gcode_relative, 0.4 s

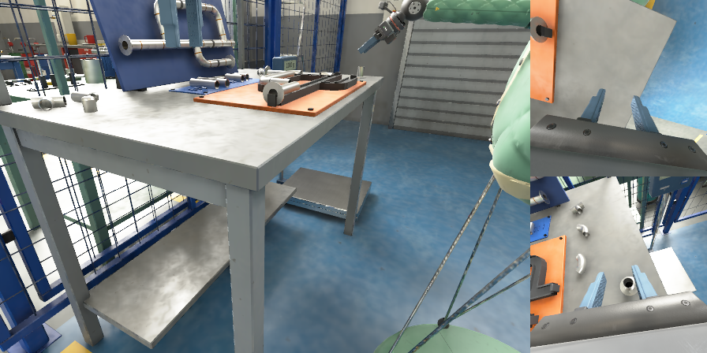R 643 -661 907, 73 8 -67, 11 -99 0, 46. L 582 253 942, 0 0 -100, -26 97 0, 46. Camera 182 568 943, 55 -72 -43, -79 -61 1

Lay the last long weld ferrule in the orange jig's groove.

T1 G91 G1 X-2.6 Y-12.8 Z-23.6 A0.0 B-1.8 C2.4 S46.2
T2 G91 G1 X0.7 Y0.1 Z-0.5
